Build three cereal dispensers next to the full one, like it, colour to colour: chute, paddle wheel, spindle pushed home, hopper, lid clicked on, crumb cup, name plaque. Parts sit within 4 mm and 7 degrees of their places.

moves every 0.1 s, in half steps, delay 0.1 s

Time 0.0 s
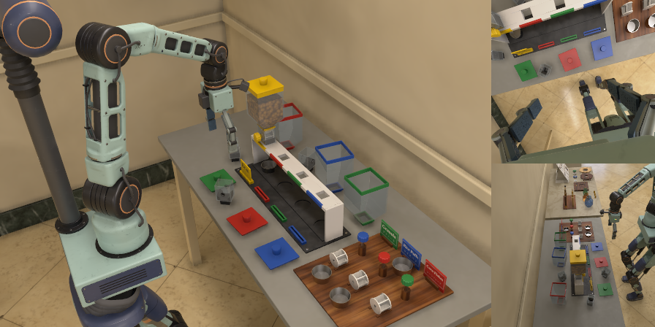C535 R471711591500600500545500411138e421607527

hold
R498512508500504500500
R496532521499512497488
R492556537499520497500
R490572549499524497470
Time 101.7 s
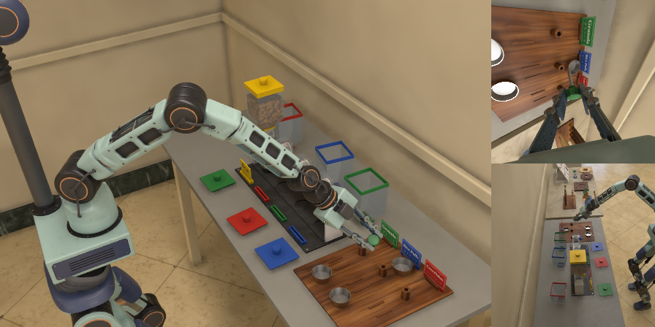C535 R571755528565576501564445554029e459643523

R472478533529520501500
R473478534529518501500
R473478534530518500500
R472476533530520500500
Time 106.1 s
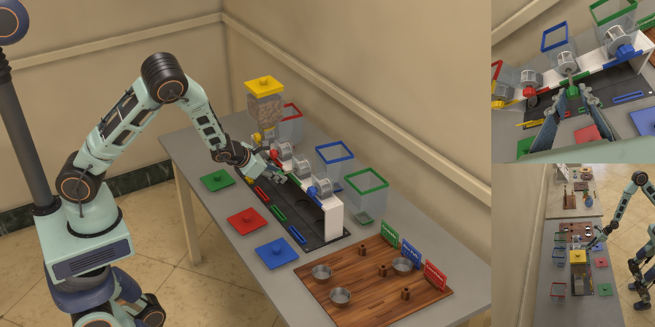C535 R514755605557570544543521412029e450632534

R532500517
R529500513
R526500511
R514496507498500499500
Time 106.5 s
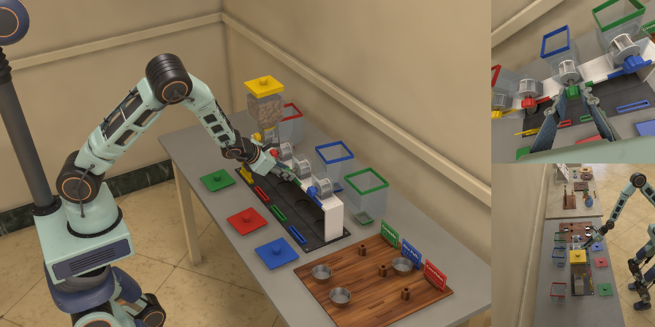C535 R520755609556570544543521412029e452634537

R504492505495500497500
R500494500490500493500
R499498502486500493500
R499500502481500490500e472486562
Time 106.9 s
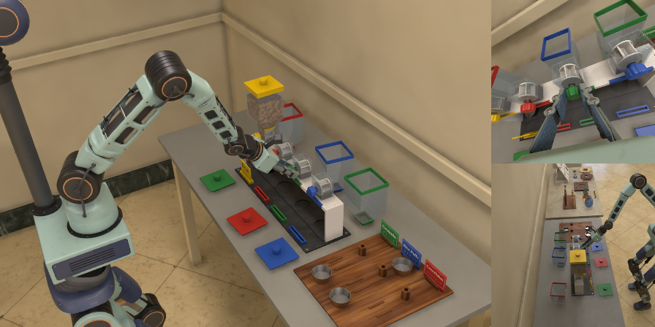C535 R521754609558570541544515411029e449632543

R499498502475502487500
R499498502473502486500
R499498502473500486500
R499498502473500486500
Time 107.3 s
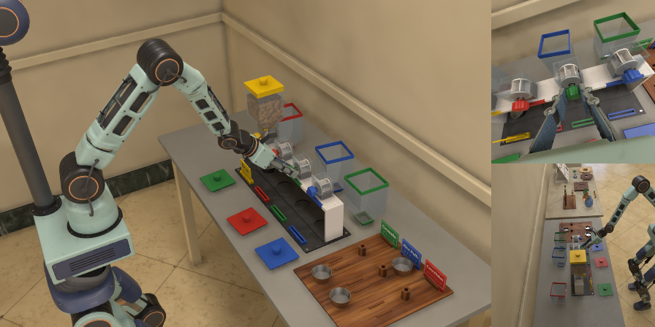C535 R521754610565571528544495410029e440630560

R499498502473500486500
R499500502475500487500
R499502502479500489500e474512550
R505504503489500492500
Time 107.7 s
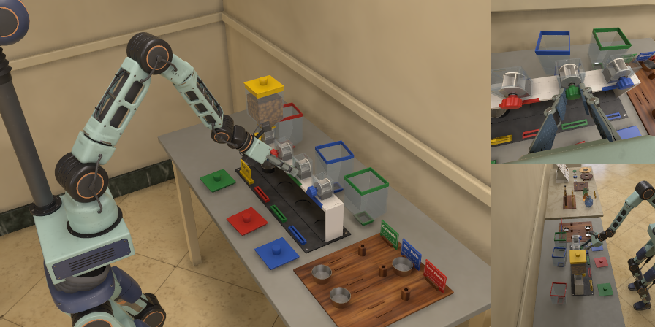C535 R521754610571569515543474414029e433632574

R512510504
hold
hold
R505504503500500500521
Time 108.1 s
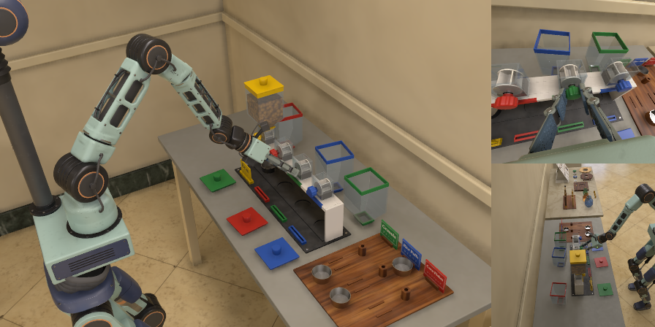C535 R522755611573567513543470415029e434633575

hold
hold
hold
R502500501
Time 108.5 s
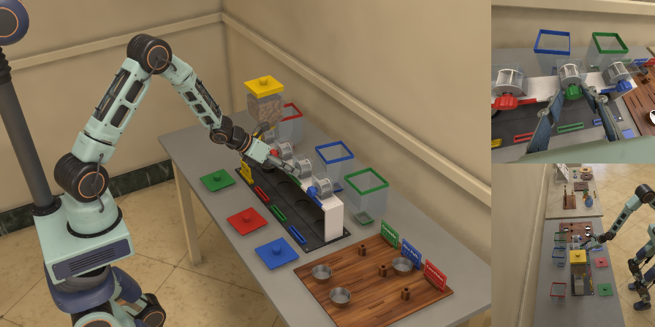C535 R522755611573567513543470415049e434633575

R489490499
R475476496
R465460493
R463448489
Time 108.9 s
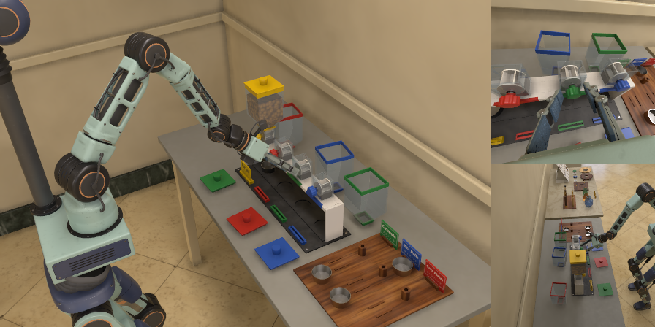C535 R518752610573567513542470415050e429629574

R465438489
R472436488
R479444489
R486462493
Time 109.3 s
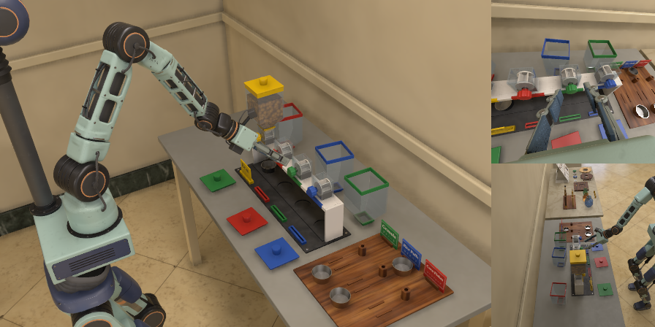C535 R511738608573567513543470415050e418619567

R495482497
R498496499
hold
hold
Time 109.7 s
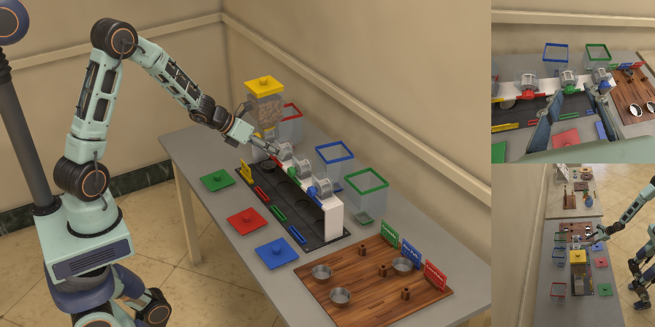C535 R510735607573567513543470415050e416618566

B501500500
B507501500
B518504500
B531507500
B542509499
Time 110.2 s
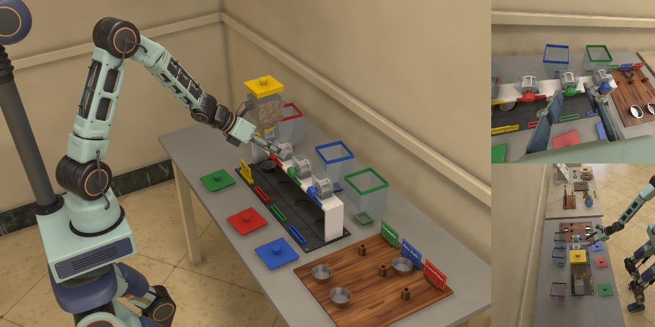C535 R514734610573567513543470415050e422618571

B551511499
B557513499
B560514500
B561513500
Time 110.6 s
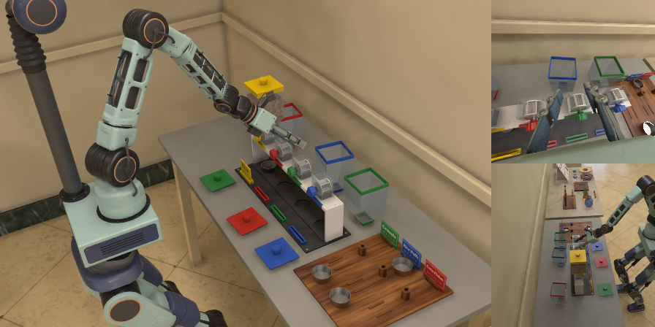C535 R533735625573567513542470415050e441618587

B557512499
B552512499
B544510500
B535508500
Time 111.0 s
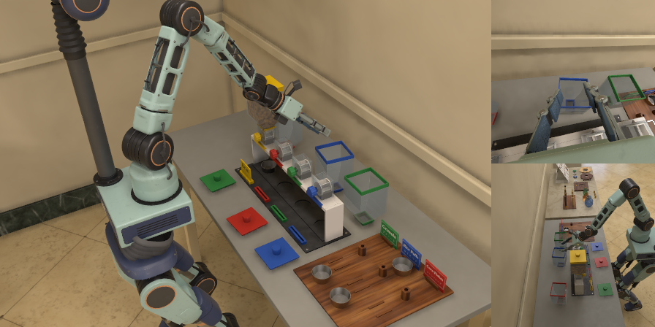C535 R553735641573567512542470415050e460618602

B523505500
B510502500
hold
hold
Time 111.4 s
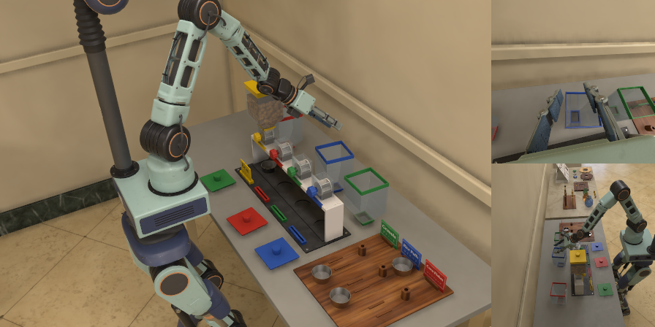C535 R560735646573567512542470415050e465618606

hold
hold
hold
R493496505502494505500
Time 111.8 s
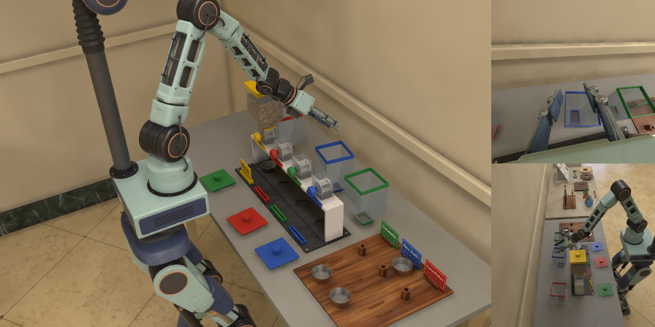C535 R559735646573567512542470415050e465618605

R486492513503486511500
R484488521504478513500
R482484531505472516513
R482478543504468518500
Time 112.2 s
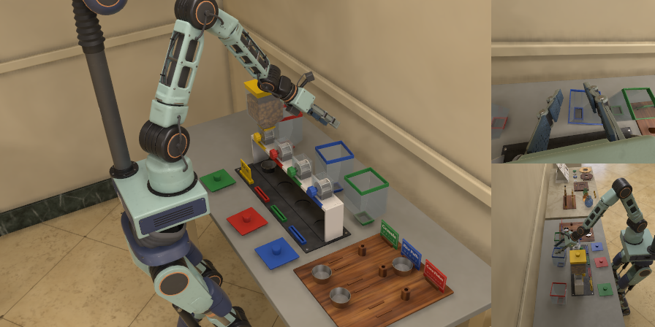C535 R556733649565572523555476420050e464615600

R487474552502468517524
R488472562500466513500
R488472566499466511514
R487472568497466510500
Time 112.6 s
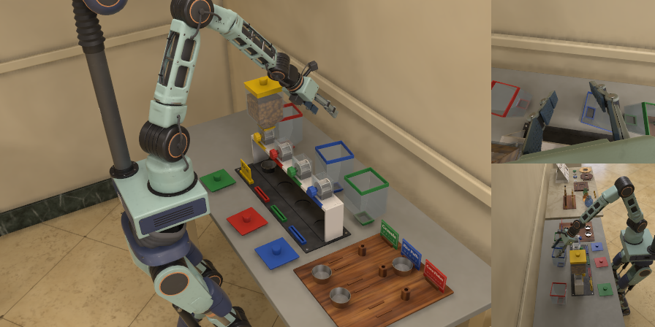C535 R553727661549579538575484436077e461615602

R486472571495464509516
R482476574494464508500
R479480570492466507515
R475486570488466505500
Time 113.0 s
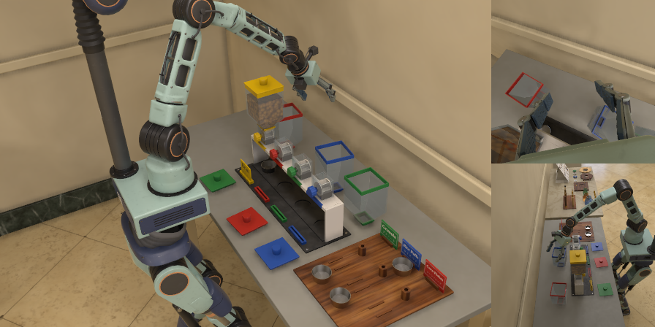C535 R550721677532583545591487460099e463618608

R472492567487468504515
R470494566487468504500
R468496567485468503500e507532547
R465506563482470504500e507538551
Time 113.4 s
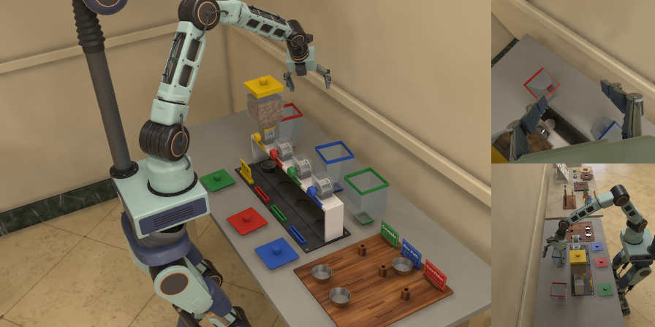C535 R543719692518589542598488485118e465624617

R463518558480470503500e510542550
R463538542479474505500e510546550
R458560530477476506508
R457572527474478507500
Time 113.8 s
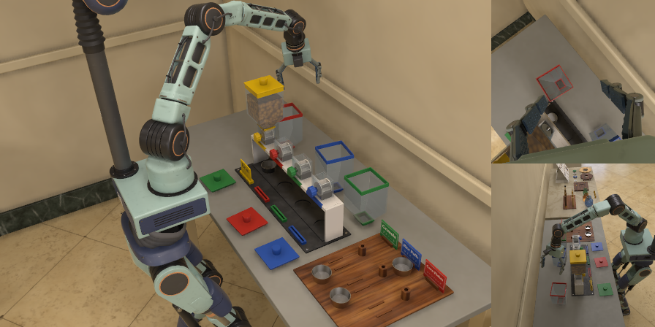C535 R535725703506595529599491508118e467635628

R458576525472478506500
R461576527473478504500
R466574530475480501500
R475560527480484499500
